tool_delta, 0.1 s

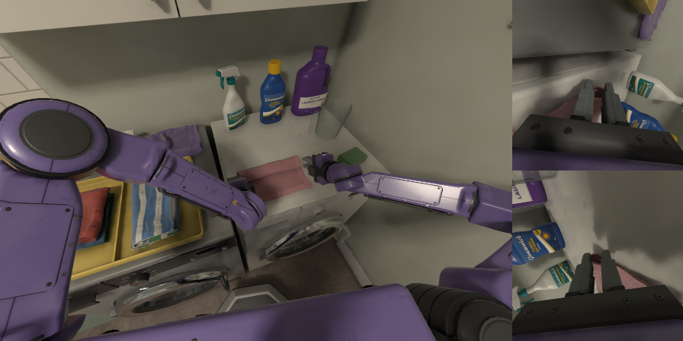R 195 529 452, -27 57 77, 18 82 -55, 17. L -76 529 357, -27 57 77, -19 -82 54, 17. Base. Head -8 52. Camera 564, 0 79 61, 100 0 0

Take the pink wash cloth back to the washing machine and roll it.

R499495498497501501503 L500504499503500500500 B500500500
